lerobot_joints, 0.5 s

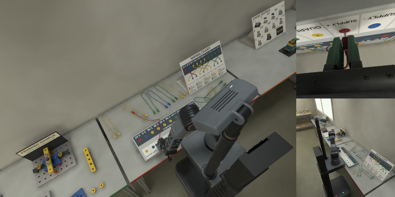R joints -73 32 134 -90 37 157, 268 300 78, 63 1 -78, -2 100 0, 12. Torso joints 581. Base. Camera -185 478 1287, 56 -20 -81, -50 -86 -13
{"j1.pos": -73.2, "j2.pos": 31.8, "j3.pos": 134.3, "j4.pos": -89.8, "j5.pos": 36.6, "j6.pos": 157.3, "grip.pos": 12, "t1.pos": 581.5, "forward.pos": 0.0, "left.pos": 0.0, "turn_left.pos": 0.0}

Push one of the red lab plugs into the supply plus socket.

{"j1.pos": -73.0, "j2.pos": 34.0, "j3.pos": 133.7, "j4.pos": -92.1, "j5.pos": 36.4, "j6.pos": 160.0, "grip.pos": 0, "t1.pos": 581.3, "forward.pos": 0.1, "left.pos": 0.0, "turn_left.pos": 0.0}
